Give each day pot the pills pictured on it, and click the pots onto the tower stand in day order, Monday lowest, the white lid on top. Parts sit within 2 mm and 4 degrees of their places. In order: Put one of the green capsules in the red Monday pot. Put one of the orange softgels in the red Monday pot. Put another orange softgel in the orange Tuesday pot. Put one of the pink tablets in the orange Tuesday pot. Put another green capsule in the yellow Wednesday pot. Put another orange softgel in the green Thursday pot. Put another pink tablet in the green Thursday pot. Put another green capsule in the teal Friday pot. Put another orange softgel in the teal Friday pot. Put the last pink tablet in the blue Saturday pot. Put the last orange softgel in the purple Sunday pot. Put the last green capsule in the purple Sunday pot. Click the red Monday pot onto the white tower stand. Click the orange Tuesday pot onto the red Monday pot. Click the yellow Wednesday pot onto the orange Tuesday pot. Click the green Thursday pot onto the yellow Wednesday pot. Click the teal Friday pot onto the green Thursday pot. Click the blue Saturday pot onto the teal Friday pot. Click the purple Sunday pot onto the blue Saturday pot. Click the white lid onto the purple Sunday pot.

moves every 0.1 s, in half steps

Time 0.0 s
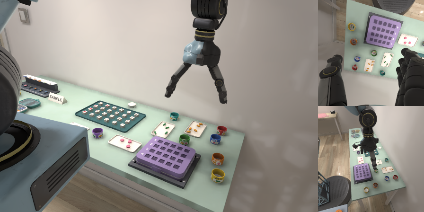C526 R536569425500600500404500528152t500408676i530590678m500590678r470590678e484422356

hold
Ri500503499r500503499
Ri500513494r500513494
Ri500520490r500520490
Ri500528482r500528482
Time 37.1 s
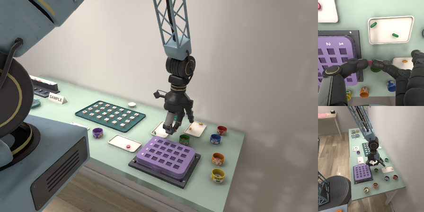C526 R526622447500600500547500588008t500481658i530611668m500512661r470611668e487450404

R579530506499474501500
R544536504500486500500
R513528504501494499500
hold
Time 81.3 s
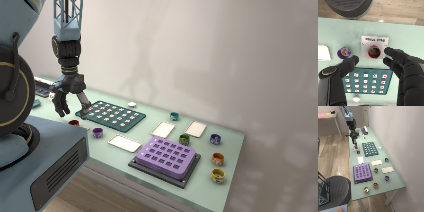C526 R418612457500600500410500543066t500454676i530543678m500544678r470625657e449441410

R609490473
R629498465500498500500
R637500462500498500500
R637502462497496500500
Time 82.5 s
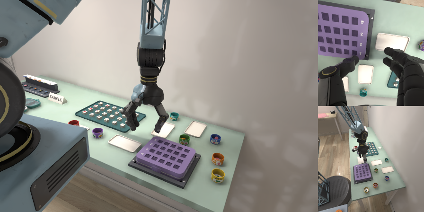C526 R498611436500600500407500537066t500454676i530543678m500544678r470625657e498440380

R634502462500498500500
R636500463
R637500465499498499500
R636500463500498497500
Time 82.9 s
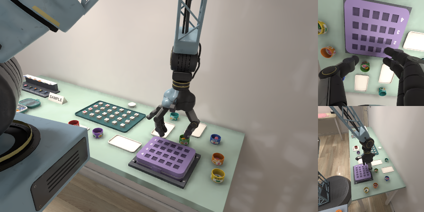C526 R522611430499600500407499536066t500454676i530543678m500544678r470625657e513445367

R634502465501498499500
R633508463500498500500e561540442
R627526466499498499500e561552453
R609540470500498497500e555556470
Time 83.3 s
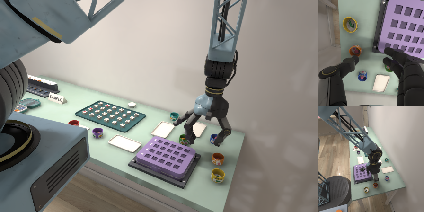C526 R553613421499600500406499534066t500454676i530543678m500544678r470625657e525454355

R576542480e541546484
R547530487e524530496
R518516496e508514503
Re500502506
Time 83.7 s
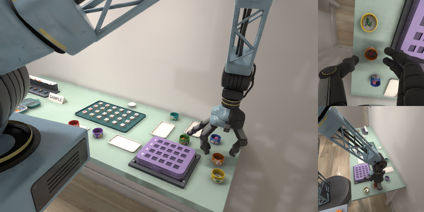C526 R564620418500600500406500533066t500454676i530543678m500544678r470625657e532461352

hold
R499500501500498500500
R500500500
R500500500500500500500
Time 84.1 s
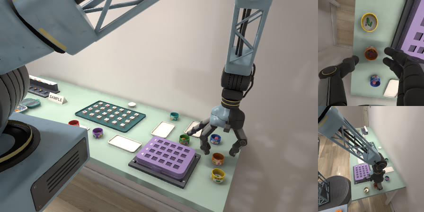C526 R564620419500600500405500533066t500454676i530543678m500544678r470625657e532461353

R500504500t500503500i500497500m500497500
R499518501t500506500i500493500m500494500
R499532501t500510500i500490500m500490500
R499540501t500512500i500489500m500489500
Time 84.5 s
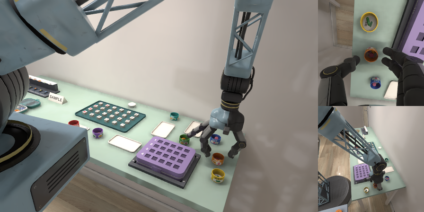C526 R564622418500600500406500533060t500457676i530540678m500540678r470625657e533463354

R499538501t500512500i500488500m500488500
R501526499t500512500i500488500m500488500
R501514499t500512500i500488500m500488500
Rt500499500i500488500m500500499
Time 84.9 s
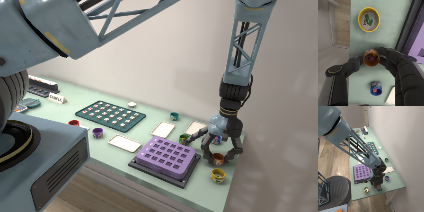C526 R564629419500600500406500533038t500469677i530524679m500531679r470625657e534466356

R497504500t500511496i500493497m500489496r500498502
Rt500525490i500486493m500477492r500493506
Rt500538482i500478488m500468488
Rm500467488r500492506
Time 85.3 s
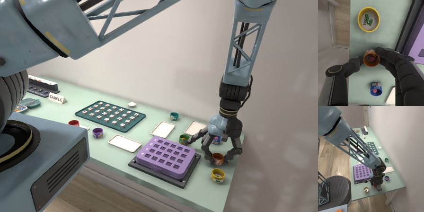C526 R564629419500600500406500533036t500471676i530519677m500530678r470621660e534467356

Rt500537483m500466488r500492506
R499496499t500536484i500479491r500492506
R499480499m500465487r500492505
R496460501t500534484m500466487r500492505
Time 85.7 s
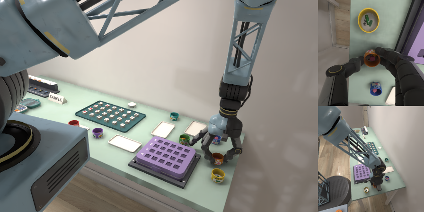C526 R564629418500600500406500533036t500472675i530518676m500531678r470612667e534466356

R487436504t500529488i500483494m500470490r500492505
R467430510t500525490i500487495m500473491r500492505
R434446518500502500500t500527489i500485494m500472490r500492505
R401472528t500530487i500482492m500469489r500494503
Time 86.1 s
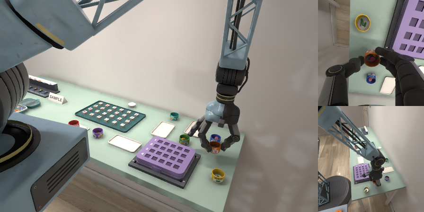C526 R557616420500600500406500533036t500472675i530519677m500531678r470601674e527456355

R377492532499502501500t500527489i500485494m500472490
R367498537499502501500t500526490i500486494m500472491
R361500537500504500500t500529488i500484493m500470489r500498501
R363500538t500532486i500481492m500467488r500498501
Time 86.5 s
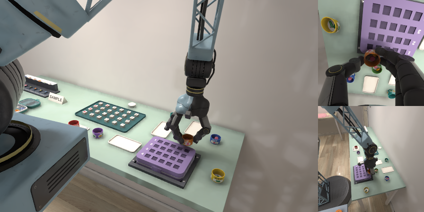C526 R531615427501600500406501535036t500472675i530519677m500531678r470597676e515448367

R361498537t500535483i500478490m500464486e439476561
R361500537500502503500t500535484i500478491e439482561
R363500538500504503500r500499500e432482565
R361500539e425484566
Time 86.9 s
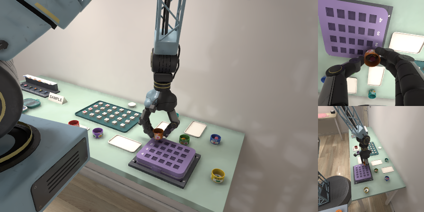C526 R507615434500600500407500537035t500472675i530519677m500531678r470596676e501443380

R360500538500502500500e422486564
R361500537500502500500e419490561
R361500537e418492559
R363500538500502503500e418496557
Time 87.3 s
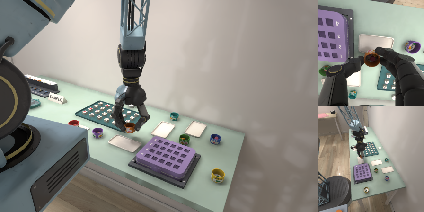C526 R475615442501600500408501539035t500472675i530519677m500531678r470595676e484441394

R364500537500504503500e417498552
R363498538e415500548
R360498538500502500500e415504545
R361500537500502500500
